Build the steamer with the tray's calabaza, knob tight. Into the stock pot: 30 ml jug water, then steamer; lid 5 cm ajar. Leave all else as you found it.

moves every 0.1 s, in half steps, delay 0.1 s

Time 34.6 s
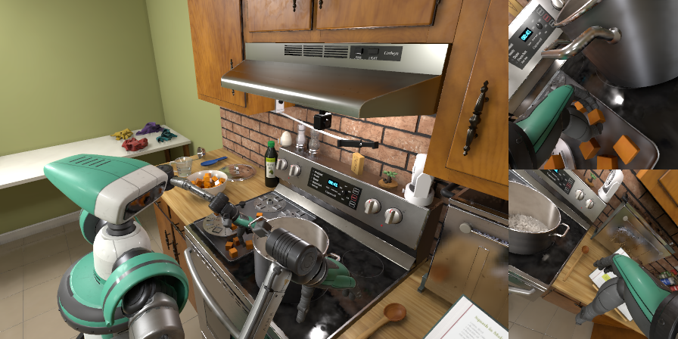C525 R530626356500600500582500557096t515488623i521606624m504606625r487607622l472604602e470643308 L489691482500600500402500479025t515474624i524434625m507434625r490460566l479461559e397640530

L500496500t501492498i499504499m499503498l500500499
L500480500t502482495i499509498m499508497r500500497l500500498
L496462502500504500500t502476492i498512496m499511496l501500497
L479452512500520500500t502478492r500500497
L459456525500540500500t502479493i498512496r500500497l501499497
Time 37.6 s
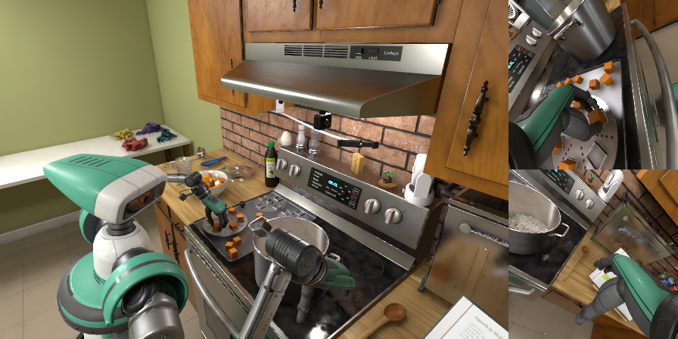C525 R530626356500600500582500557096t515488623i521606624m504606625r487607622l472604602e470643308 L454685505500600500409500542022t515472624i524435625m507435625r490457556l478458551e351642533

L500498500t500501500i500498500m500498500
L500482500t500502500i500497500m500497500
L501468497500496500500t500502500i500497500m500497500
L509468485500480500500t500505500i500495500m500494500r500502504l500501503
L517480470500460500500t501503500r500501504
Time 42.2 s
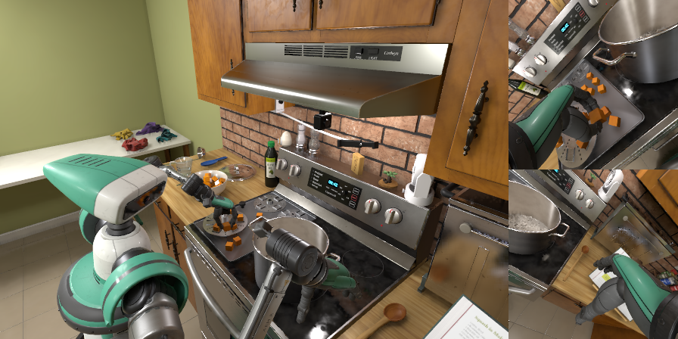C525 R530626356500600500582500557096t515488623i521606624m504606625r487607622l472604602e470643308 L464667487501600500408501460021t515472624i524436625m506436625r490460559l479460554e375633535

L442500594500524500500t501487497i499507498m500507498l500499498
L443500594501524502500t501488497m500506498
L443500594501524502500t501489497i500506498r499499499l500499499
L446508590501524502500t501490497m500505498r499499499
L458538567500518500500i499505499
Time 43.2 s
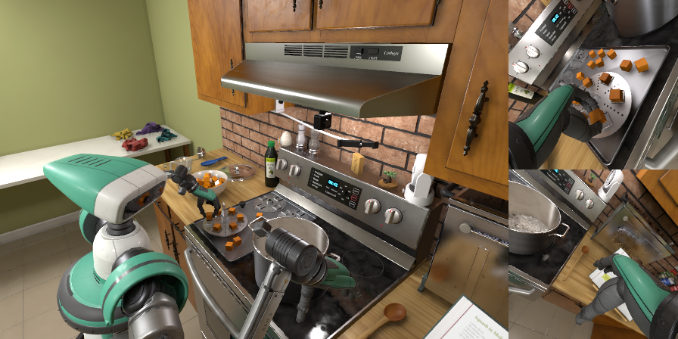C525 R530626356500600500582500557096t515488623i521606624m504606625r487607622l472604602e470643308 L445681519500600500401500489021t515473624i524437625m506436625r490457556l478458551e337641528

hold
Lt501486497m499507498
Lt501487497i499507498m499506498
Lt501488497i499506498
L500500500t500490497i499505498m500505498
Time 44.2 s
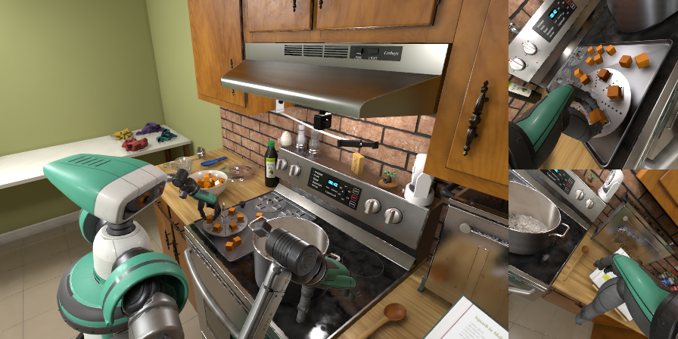C525 R530626356500600500582500557096t515488623i521606624m504606625r487607622l472604602e470643308 L444685519500600500401500488022t515473624i524437625m507436626r490457556l478458551e336641527

Lt501489497
Lt501490498i499505499m499505498
hold
Lt501493498i499504499m500504498
L500502500t500497499i500501499m500501499
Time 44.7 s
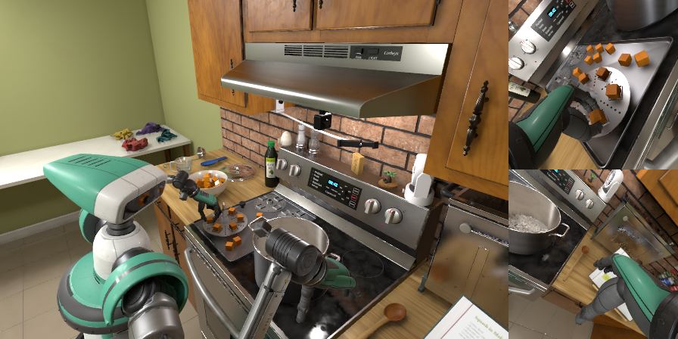C525 R530626356500600500582500557096t515488623i521606624m504606625r487607622l472604602e470643308 L445685519500600500401500488022t515473624i524437626m506436626r490457556l478458551e336641527

L500504500t500501500i500500499m500499500
Li500499500m500498500
L500500500t500501500i500498500m500498500
L500484500t500502500i500497500m500497500
L500462500t500506500i500493500m500493500r500501501l500501501
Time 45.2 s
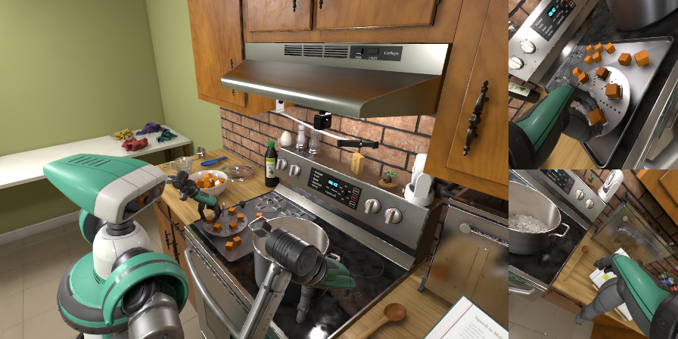C525 R530626356500600500582500557096t515488623i521606624m504606625r487607622l472604602e470643308 L445686519500600500401500488026t515475624i524435625m506434625r490457556l478458551e336641527

L500428500t500504500r500503503l500500503
L501404502t500502500r500502506l500501503
L507392506500496500500i500498500r500501504l501502506
L519398513500494500500r500500503e542478520
L548424533500492500500r500500502l500500503e566478525
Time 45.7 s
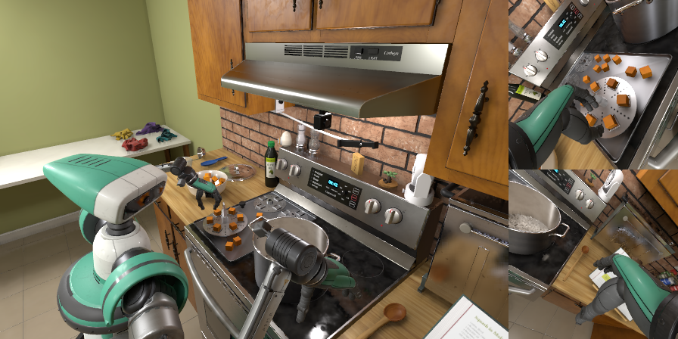C525 R530626356500600500582500557096t515488623i521606624m504606625r487607622l472604602e470643308 L445667520500600500401500487037t515479624i524428625m506427625r490460561l478460555e339639529

L576454551500490500500r500500502l500500502e582478527
L591482560498488501500r500500502
L595492565500488500500r500500502
L595500565502488499500r500500502
L595502565502488499500
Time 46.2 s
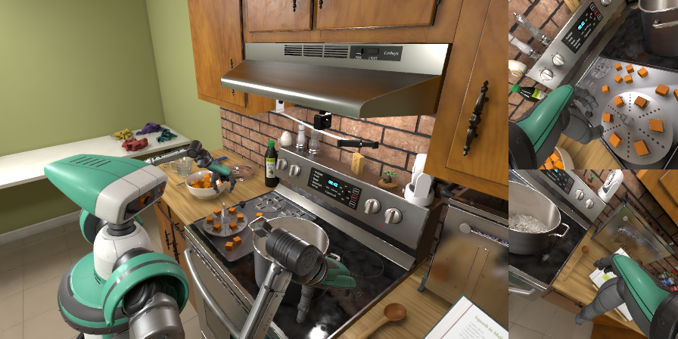C525 R530626356500600500582500557096t515488623i521606624m504606625r487607622l472604602e470643308 L466656534500600499403499477037t515479624i524427625m506427625r490460565l478461559e364634535

L595502565502488499500e587488498
L595506565502488499500
L595508565503488497500
L595516565501488497500
L592522564502488499500
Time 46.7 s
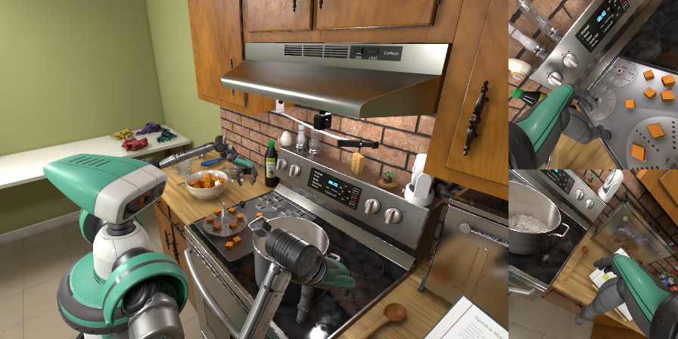C525 R530626356500600500582500557096t515488623i521606624m504606625r487607622l472604602e470643308 L490656550500600499405499468037t515479624i524427625m506427625r490460566l478461559e389632532

L590534563502488499500
L583554557504488498500
L573570550504486498500
L555590539504486498500
L536598526503488497500
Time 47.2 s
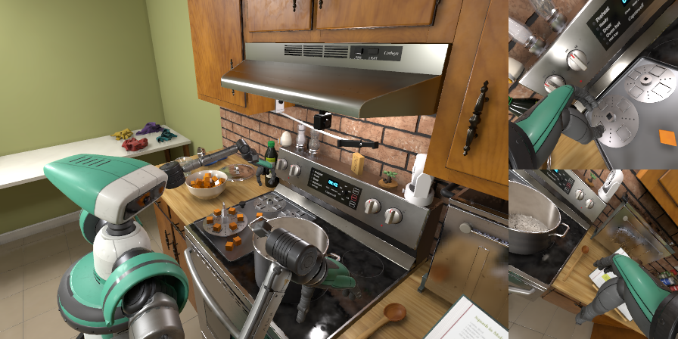C525 R530626356500600500582500557096t515488623i521606624m504606625r487607622l472604602e470643308 L511668564499600499409499458037t515479624i524427625m506427625r490460566l478461559e415635520

L517586514
L506560508502496499500
L500530504
hold
L500502500
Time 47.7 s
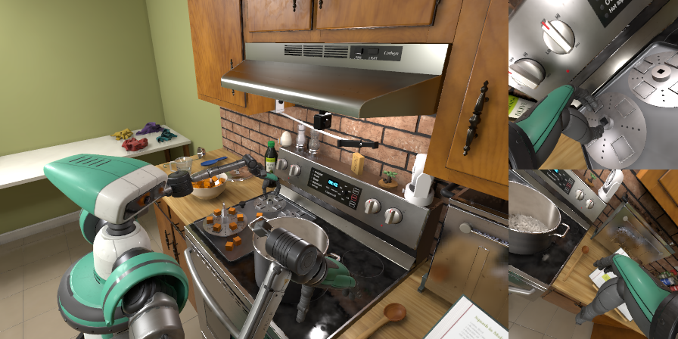C525 R530626356500600500582500557096t515488623i521606624m504606625r487607622l472604602e470643308 L514684567500600500412500453037t515479624i524427625m506427625r490460566l478461559e417641518

hold
hold
hold
L494512496e484500514
L490524492e472506521
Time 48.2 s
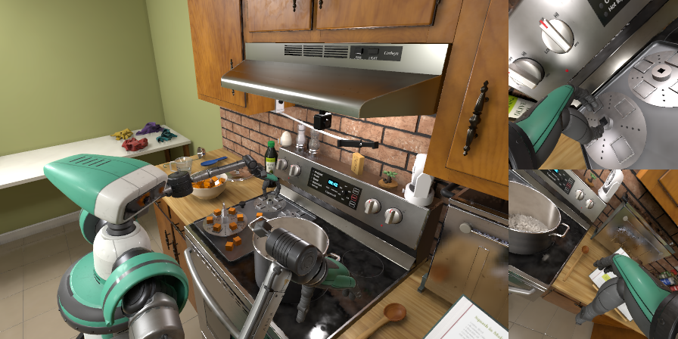C525 R530626356500600500582500557096t515488623i521606624m504606625r487607622l472604602e470643308 L514685566500600500412500453037t515479624i524427625m506427625r490460566l479461559e416641519

L489532494
L494530496
L499520498
hold
L500500500
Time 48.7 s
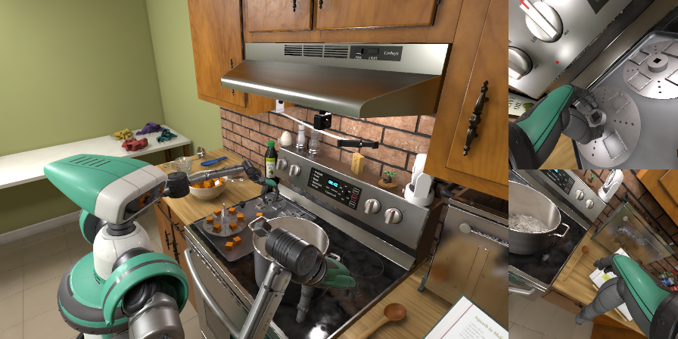C525 R530626356500600500582500557096t515488623i521606624m504606625r487607622l472604602e470643308 L513691565500600500412500453037t515479624i524427625m506427625r490460566l479461559e413644521

hold
Lt500497500i500502500m500503500
L500502500t500492500i500508500m500509500
L500504500t500497500i500501500m500502500
Lt501484496i499506498m500506497r500500498l500500499
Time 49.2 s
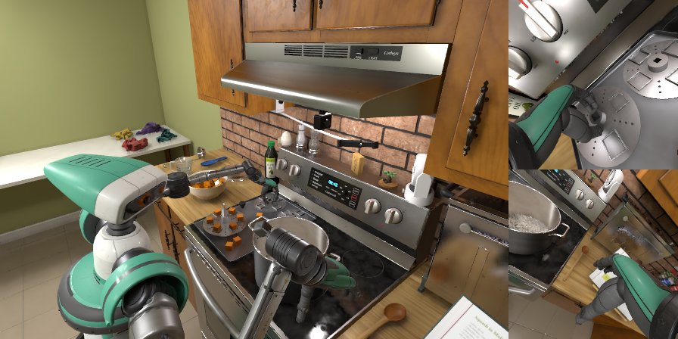C525 R530626356500600500582500557096t515488623i521606624m504606625r487607622l472604602e470643308 L512691566500600500412500453028t515475624i524431625m506433626r490460566l478461559e413644521

Lt503469489i498515496m499514494r500500497l501500497
Lt505460481i497521493m499519491r500500497
Lt505462482i497521493m499518492r500500497l501499497
Lt505461482i497522493m499518492r500500497
L500496500t505462482r500500497l500500498
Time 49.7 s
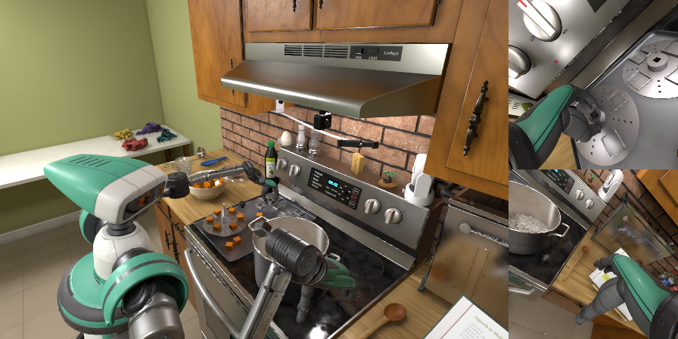C525 R530626356500600500582500557096t515488623i521606624m504606625r487607622l472604602e470643308 L512691565500600500412500453024t515471624i523432625m505434624r490460561l479460555e413644521

L500480500r500500497l500500498
L500456500
L497422497t505463483i498522492r500499498l500499498
L492396493t505464484m501517493l500499498
L478386481
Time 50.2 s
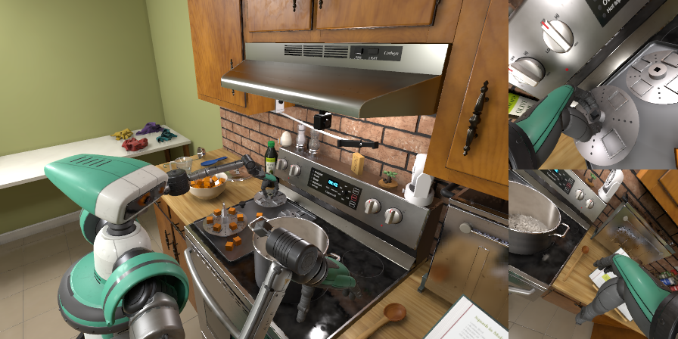C525 R530626356500600500582500557096t515488623i521606624m504606625r487607622l472604602e470643308 L512678565500600500412500453023t515471624i524432625m505434624r490459558l479459552e412638522

L464392468t504465485i497520493r499499499l500499499e454452525
L445408455t504466485m499517493e426460536
L430428442t504467486i497519493m499516493r500499499e414472539
L419450431r500499499e409484537
L412468426e407494531
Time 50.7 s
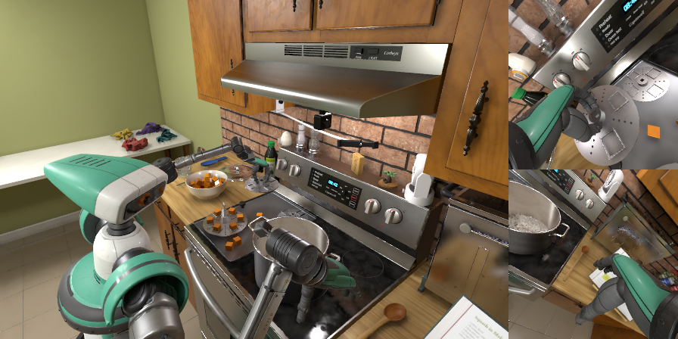C525 R530626356500600500582500557096t515488623i521606624m504606625r487607622l472604602e470643308 L498656553501600500412501453024t514471624i523432625m506434625r490458556l478458551e394630530

L410482422e408498524
L409492420e412504518
L409498420e415504512
L410502422e422506507
L410500422e427504502
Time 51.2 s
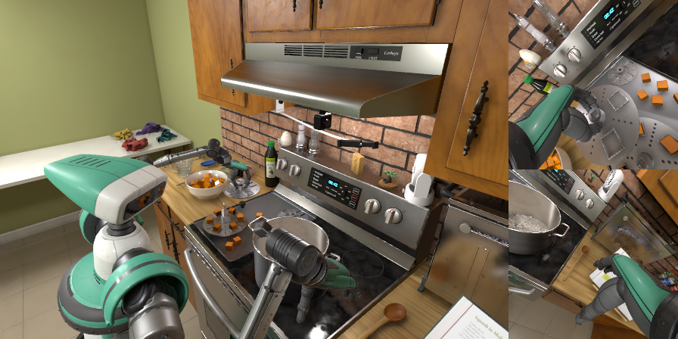C525 R530626356500600500582500557096t515488623i521606624m504606625r487607622l472604602e470643308 L475654533501600500412501453024t514471624i523432625m506434625r490458556l478458551e372631535

L414504427e434506499
L438514445
L465522467
L487520486
hold
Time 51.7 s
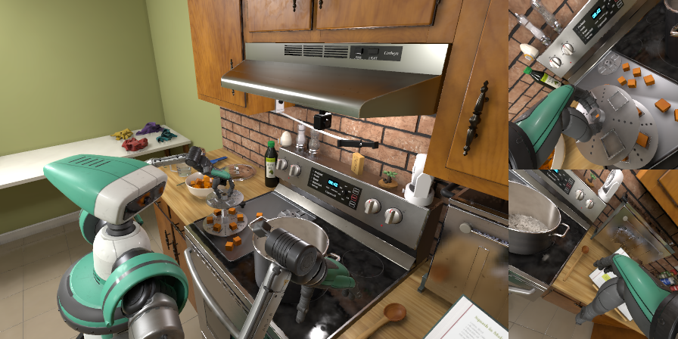C525 R530626356500600500582500557096t515488623i521606624m504606625r487607622l472604602e470643308 L461658521501600500412500453024t514471624i523432625m506434625r490458556l478458551e361633534

hold
hold
hold
L494504496502498499500
L489510496503496497500
L491518495
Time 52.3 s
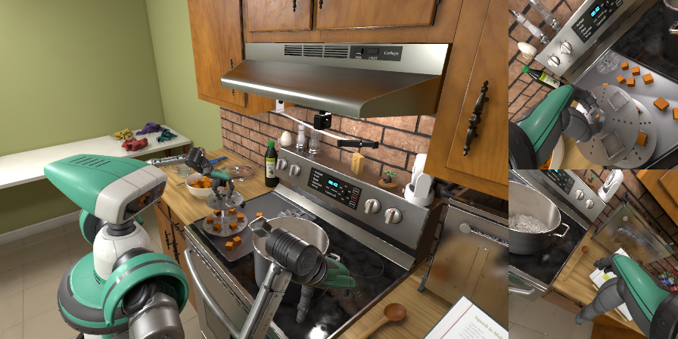C525 R530626356500600500582500557096t515488623i521606624m504606625r487607622l472604602e470643308 L461658521500600500412500453024t514471624i523432625m506434625r490458556l478458551e360633534

L495522498
L500532500
L500540500
L500536500
L500524500
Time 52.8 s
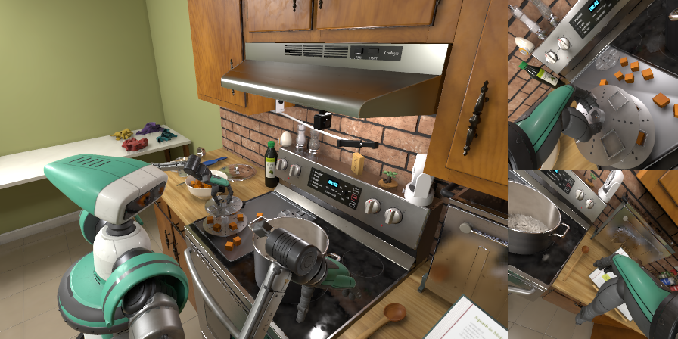C525 R530626356500600500582500557096t515488623i521606624m504606625r487607622l472604602e470643308 L460667520501600501412502452024t514471624i523432625m506434625r490458556l478458551e358636534

L499518498
L499514498
L500508500
hold
hold
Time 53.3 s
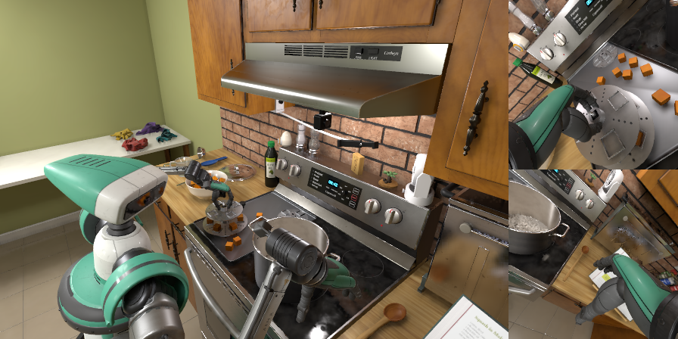C525 R530626356500600500582500557096t515488623i521606624m504606625r487607622l472604602e470643308 L460671520501600501412502452024t514471624i523432625m506434625r490458556l478458551e357637534

hold
L499510498
L499524498
L500532500
L500528500
L497516499
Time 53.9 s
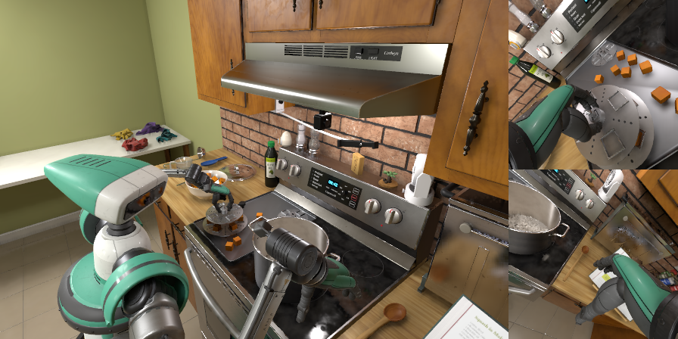C525 R530626356500600500582500557096t515488623i521606624m504606625r487607622l472604602e470643308 L460676520501600501412501452024t514471624i523432625m506434625r490458556l478458551e357639534

hold
hold
L500498500
L500500500t503474490i498515495m500512495r500499500
L500502500t501491498i499505499m500504499r500499500
L499504498t500501500i500499500m500499500r500501500
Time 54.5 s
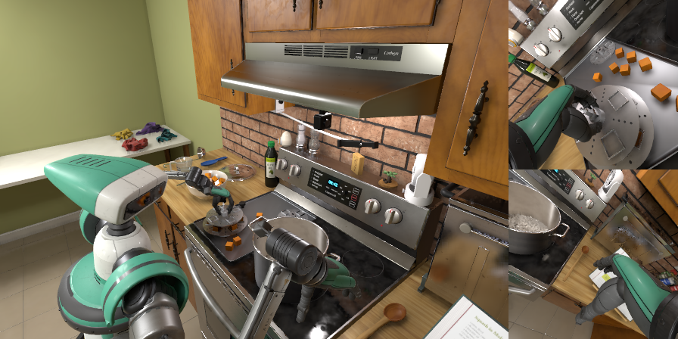C525 R530626356500600500582500557096t515488623i521606624m504606625r487607622l472604602e470643308 L460678520501600501412502452024t514472624i523432625m506434625r490457556l478458551e356639534

Lt500501500i500499500m500499500r500501500
L500498500t500501500i500498500m500498500
L500484500t500502500i500498500m500498500
L500466500t500506500i500496500m500495500r500500501l500501501
L500436500t501505500m500496500r500502503l500500503e504476500
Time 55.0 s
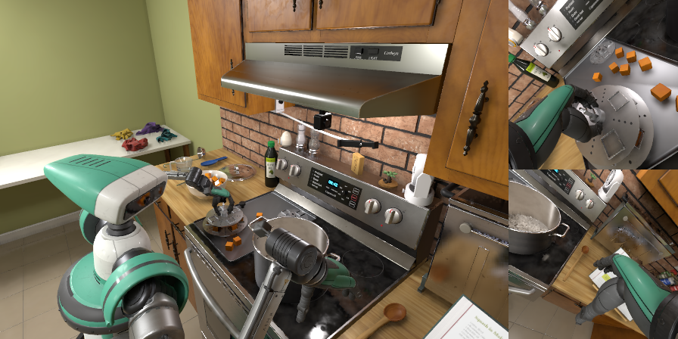C525 R530626356500600500582500557096t515488623i521606624m504606625r487607622l472604602e470643308 L460676520502600501412502452031t514475624i524429625m506430625r490458556l478458551e357638534

L503414501i500499500m500498500r500501506l500501504
L516406506501510502500i500501500r500501504
L534416511501520502500r500500503l501503504
L562442520500528500500i500501500r500500502l501502503
L586472529500530500500r500500502l501501503
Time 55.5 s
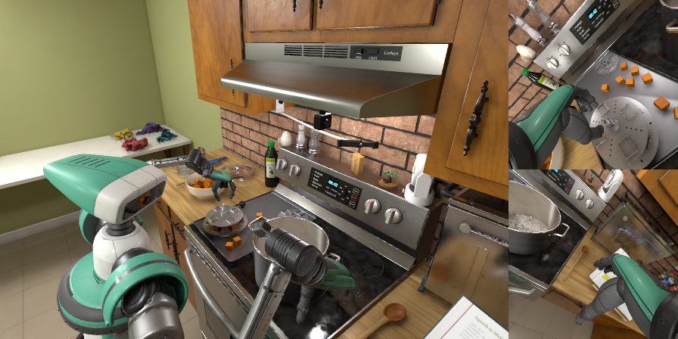C525 R530626356500600500582500557096t515488623i521606624m504606625r487607622l472604602e470643308 L465655522501600501408501460037t515479624i524427625m506427625r490460562l478461557e365632535

L599494534498532501500r500500502e581490499
L601506534500534500500r500500502
L595524532499534498500r500500502l500500501
L587546529499532498500
L570568523502532499500
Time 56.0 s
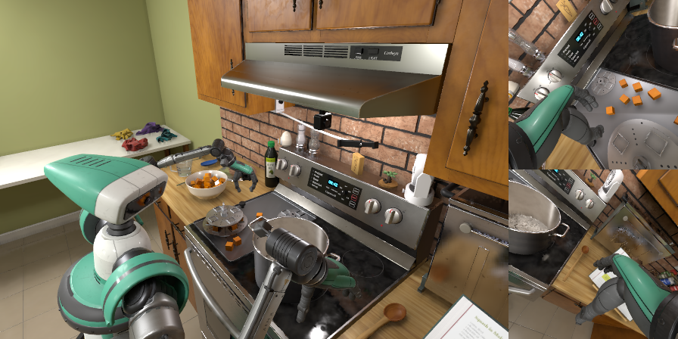C525 R530626356500600500582500557096t515488623i521606624m504606625r487607622l472604602e470643308 L489656530500600499401500489037t515479624i524428625m506427625r490460566l479461559e386632533

L551586516502532499500
L532598512501532497500
L517598508499530498500e512540497
L506576504499520498500
L500550500
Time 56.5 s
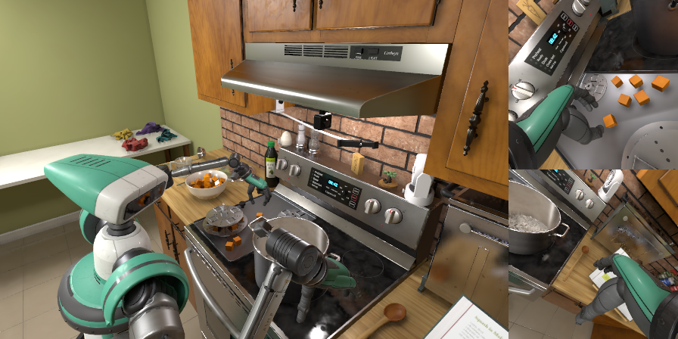C525 R530626356500600500582500557096t515488623i521606624m504606625r487607622l472604602e470643308 L499679533500600499401500516037t515479624i524428625m506427625r490460566l479461560e393642532

L499526498
hold
hold
hold
L499514498
L499528498501498502500
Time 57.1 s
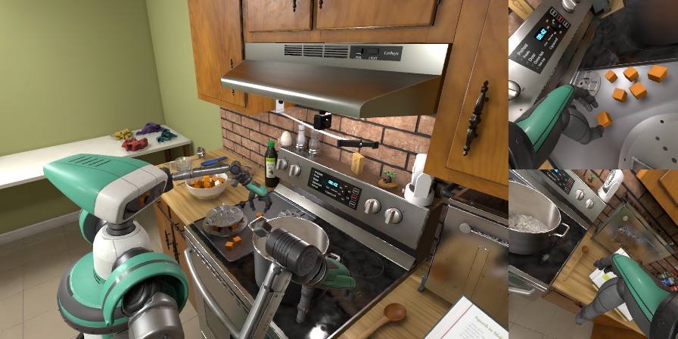C525 R530626356500600500582500557096t515488623i521606624m504606625r487607622l472604602e470643308 L499683533500600500402501518037t515479624i524428625m506427625r490460566l479461560e393644532

L499536498
L499532498
L499520498
L500506500502500499500
hold
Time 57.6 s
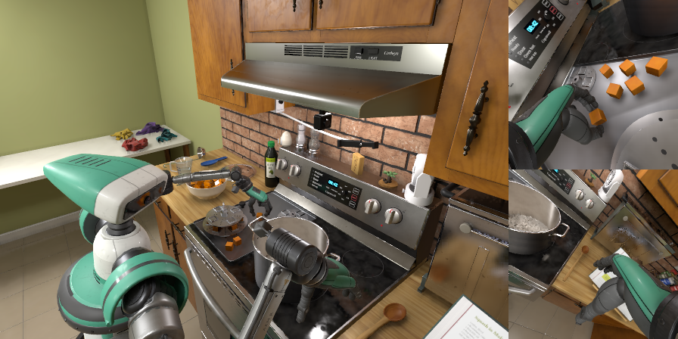C525 R530626356500600500582500557096t515488623i521606624m504606625r487607622l472604602e470643308 L499690533499600500401500517037t515479624i524428625m506427625r490460566l479461560e393646532

hold
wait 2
L500502500t500495500i500505500m500505500
L500504500t500491500
Lt500496500i500505500m500505500
Lt500497500i500505500m500505500
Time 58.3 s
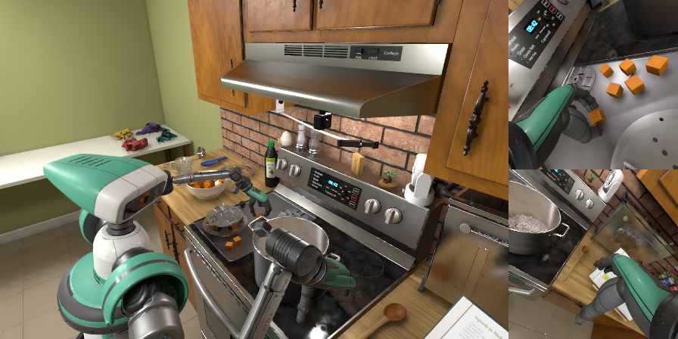C525 R530626356500600500582500557096t515488623i521606624m504606625r487607622l472604602e470643308 L499691533500600501401500517027t515473624i524432625m506432625r490460566l479461560e393646532

Lt500501500i500501500m501500500
L498496501t501489497i499505498m500504498r500500499l500499499
L498484501t502477493i499510497m500509496r500500497l501500497
L498468501500498500500t503472489i498514495m499513494l501500497
L493440499500488500500t503474490r500500497l501500497
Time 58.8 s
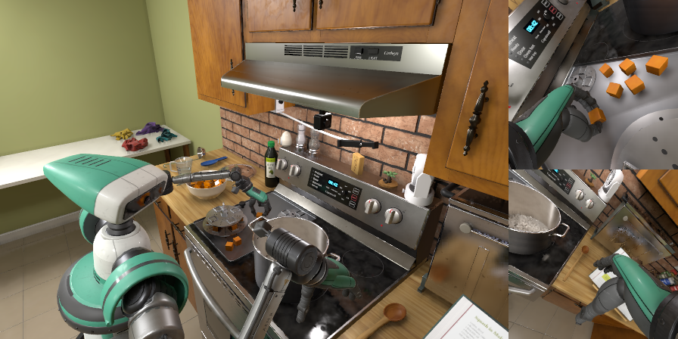C525 R530626356500600500582500557096t515488623i521606624m504606625r487607622l472604602e470643308 L499689533500600501401500517021t515470623i524435625m506434624r490460564l479461558e392645532

L480422500500476500500t503474490i498515495m499514494r500500497l501500497
L452426500500466500500m500514495r500500497e449460514
L423446500500460500500t502476491m500513495r500500497l500500498
L405468499500456500500t502478492i499513496m499511496r500500497l500500498
L398484498498454501500t501480494i499511497m499510497l500499498
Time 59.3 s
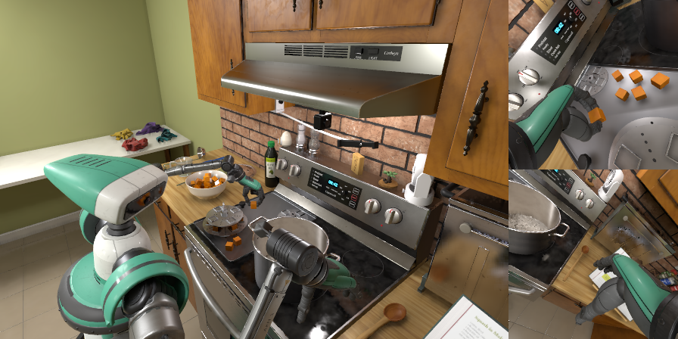C525 R530626356500600500582500557096t515488623i521606624m504606625r487607622l472604602e470643308 L488673533500600501400500490020t515470623i523435625m507435624r491460559l479461554e377638535

L396496499498454501500t501482495i499510498m499509497r500499498
L396498499498456501500t501484495i498509497l500499499
L400500497499456503500t501485496i499508498m500508497l500499499
L405500499499458503500t501487497i499507498m500506498r499499499
L428502500501468502500t501488497l500499499
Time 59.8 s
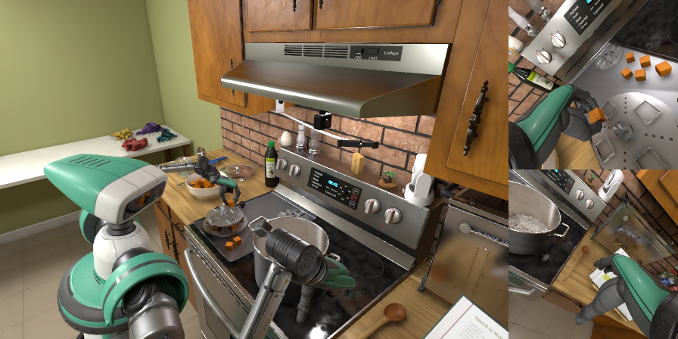C525 R530626356500600500582500557096t515488623i521606624m504606625r487607622l472604602e470643308 L462672532501600500412501452021t515471624i524435625m506435625r491459557l479459552e355638534

L452502500501480502500i499506498r499499499
L476502500499490503500r500498499
L491500500m500505498
hold
Lt501487496m500506498
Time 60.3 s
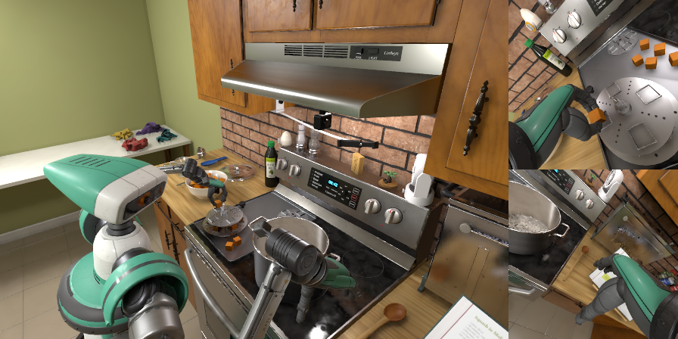C525 R530626356500600500582500557096t515488623i521606624m504606625r487607622l472604602e470643308 L453672532500600500420500441022t515471624i523435625m506435625r490457556l478459551e349639533

hold
Lt501486496i499507498
L500500500t501485495i499508498m499507497
L499506498500498500500t501484495m499508497
L497514497500496500500
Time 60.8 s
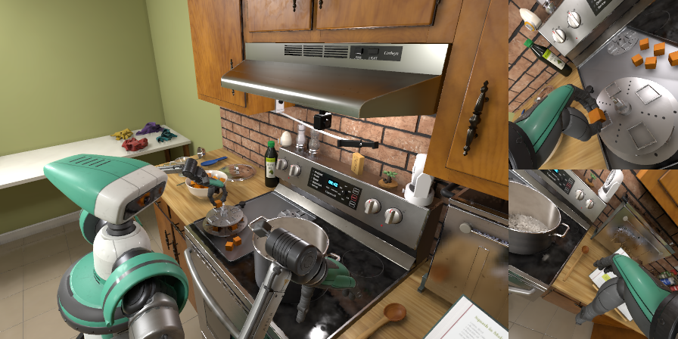C525 R530626356500600500582500557096t515488623i521606624m504606625r487607622l472604602e470643308 L453672532500600500419500441021t515471624i523435625m506435625r490457556l478459551e350639533

L497518497500496500500t502483495i499509498m500508497
L497516499
L499510498
Lt501484495
L500500500
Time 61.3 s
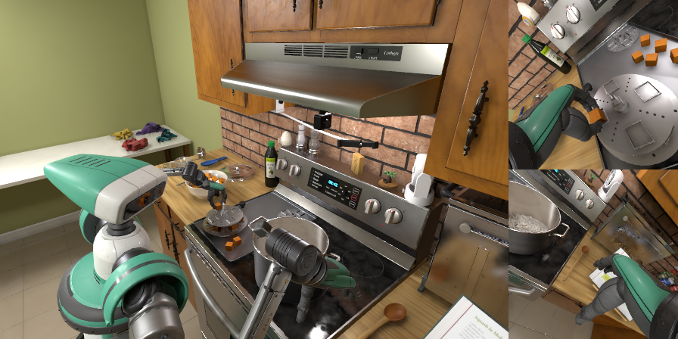C525 R530626356500600500582500557096t515488623i521606624m504606625r487607622l472604602e470643308 L452676532500600500421500439021t515471624i523435625m506435625r490457556l478459551e349640532

hold
Lt501489497i499506498m500505498
L500502500t500496499i500502499m500502499
L500504500t500501500i500499500m500499500
Lt500501500i500499500m500499500
L500498500t500501500i500498500m500498500
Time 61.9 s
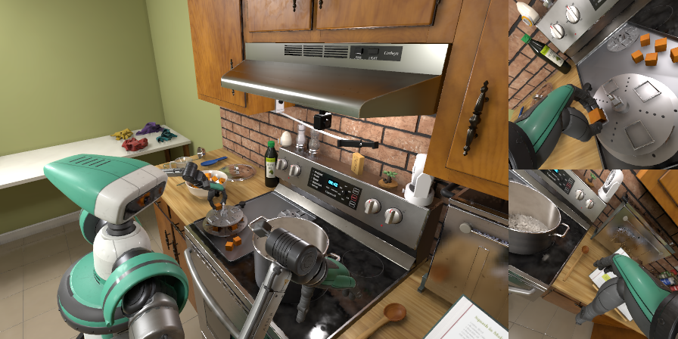C525 R530626356500600500582500557096t515488623i521606624m504606625r487607622l472604602e470643308 L452677532500600500421500439023t515472624i524434625m506434625r490457556l478459551e349640532

L500484500t500502500i500497500m500498500
L499464498500502500500t500505500i500494500m500495500r500501501l500501501
L502436490502510499500r500501502l501503503e507480501
L507418477503522501500r500502506l500502505e512474503
L515422450504530500500t500502500r500501504
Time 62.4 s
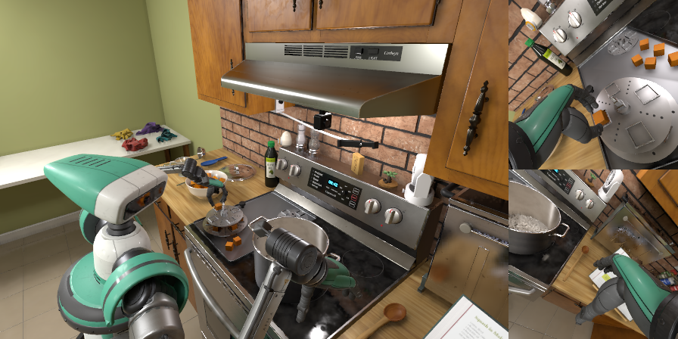C525 R530626356500600500582500557096t515488623i521606624m504606625r487607622l472604602e470643308 L453667531500600501418501443035t515477624i524428625m506428625r490458558l479461553e350636533

L523440424504534500500r500503504l500500502
L529460408505534502500r500502503l500499503
L531478403503534503500r500501503
L531494398503534501500
L533504397503536501500r500499501l501500501e554482504
